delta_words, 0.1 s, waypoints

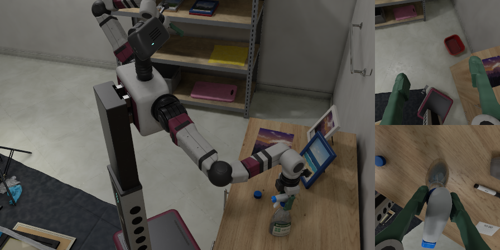R 326 1189 948, 0 100 0, 22 0 -98, 32. L -108 882 1709, 41 79 45, 90 -26 -35, 100. Camera 2242, -2 65 76, 100 3 0

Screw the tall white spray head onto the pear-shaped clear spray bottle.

R left 1 down 7 away 2 tipnear 1 close 32 L left 1 down 1 away 2 tipaway 0
